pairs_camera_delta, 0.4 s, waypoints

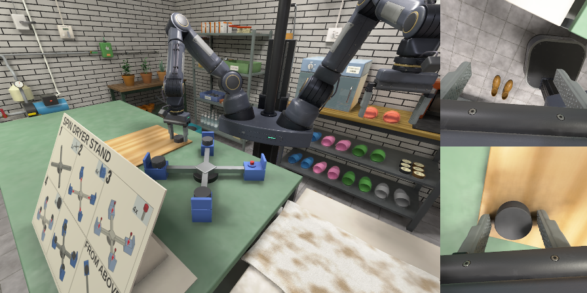R -190 -41 905, -2 88 48, -94 -18 29, 61. L 469 -86 554, -2 88 48, -92 -21 34, 110. Base. Camera 1250, 2 -88 -48

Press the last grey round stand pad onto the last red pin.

R: position x=+0 y=+1 z=+1 rotation rx=-0.7 ry=-0.2 rz=+0.3 grip=-40 | L: position x=+0 y=+0 z=+0 | base forward=+0 left=+0 turn_left=+0.1
